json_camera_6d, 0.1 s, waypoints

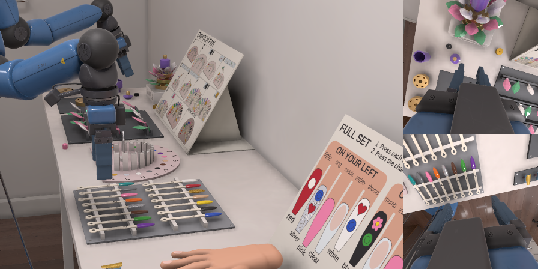R -193 56 1300, -1 95 31, 22 30 -93, 94. L -250 -211 2253, 32 85 41, 38 28 -88, 31. Base. Camera 594, 1 -95 -31
{"right": {"position": [-0.193, 0.056, 1.300], "rotation": [0.975, -0.055, 0.215, 0.221, 0.302, -0.927], "gripper": 0.094}, "left": {"position": [-0.250, -0.211, 2.253], "rotation": [0.868, -0.440, 0.229, 0.377, 0.285, -0.881], "gripper": 0.031}, "base": [0.000, 0.000, 0.000]}

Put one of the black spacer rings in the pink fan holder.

{"right": {"position": [-0.192, 0.056, 1.300], "rotation": [0.975, -0.055, 0.215, 0.221, 0.301, -0.928], "gripper": 0.094}, "left": {"position": [-0.253, -0.210, 2.328], "rotation": [0.840, -0.495, 0.221, 0.397, 0.284, -0.873], "gripper": 0.031}, "base": [0.000, 0.000, 0.000]}
